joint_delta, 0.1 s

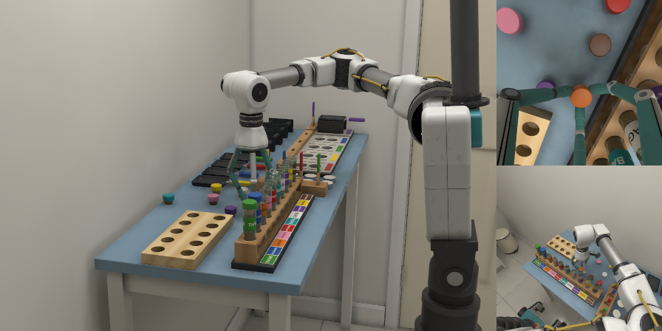R joints 107 53 -101 105 -84 87 61, 502 -199 892, 0 0 -100, -99 17 0, 24, tips 0 -16 197, 17 11 199, -15 10 199. Torso joints 272. Base. Camera 96 1334 1467, 25 -92 -29, -97 -26 0

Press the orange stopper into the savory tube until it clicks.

R536492525493537546520527t500536483i451470470m549471469
